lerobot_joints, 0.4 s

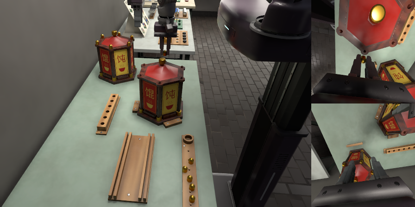R joints 21 33 32 81 0 33 -19, 462 -345 325, 1 0 -100, 3 100 0, 49. L joints -56 49 40 52 0 38 -36, 331 -208 243, 0 0 -100, 100 -3 0, 17. Torso joints 982. Base. Camera 324 734 646, 4 -80 -59, -100 -6 1
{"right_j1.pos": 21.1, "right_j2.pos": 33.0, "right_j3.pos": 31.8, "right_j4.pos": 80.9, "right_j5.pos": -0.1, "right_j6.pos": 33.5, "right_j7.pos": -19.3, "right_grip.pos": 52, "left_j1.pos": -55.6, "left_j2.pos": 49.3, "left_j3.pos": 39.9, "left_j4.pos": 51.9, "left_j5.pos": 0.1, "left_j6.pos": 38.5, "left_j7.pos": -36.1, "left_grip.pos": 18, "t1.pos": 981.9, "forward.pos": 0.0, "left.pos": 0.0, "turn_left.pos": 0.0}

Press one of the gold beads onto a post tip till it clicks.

{"right_j1.pos": 21.0, "right_j2.pos": 33.1, "right_j3.pos": 31.8, "right_j4.pos": 80.9, "right_j5.pos": -0.1, "right_j6.pos": 33.5, "right_j7.pos": -19.3, "right_grip.pos": 52, "left_j1.pos": -54.4, "left_j2.pos": 49.2, "left_j3.pos": 41.3, "left_j4.pos": 52.8, "left_j5.pos": 0.2, "left_j6.pos": 36.4, "left_j7.pos": -37.3, "left_grip.pos": 0, "t1.pos": 981.9, "forward.pos": -0.1, "left.pos": 0.2, "turn_left.pos": 0.0}
